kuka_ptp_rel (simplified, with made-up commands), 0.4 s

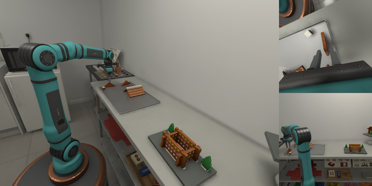R joints -16 -5 106 0 79 44, 581 153 76, 0 0 -100, 46 89 0, 28. Camera -132 -738 473, 73 54 -42, 62 -79 5

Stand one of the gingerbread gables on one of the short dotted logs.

PTP_REL {A1 -0.08, A2 0.38, A3 2.50, A4 0.00, A5 -2.87, A6 0.08}
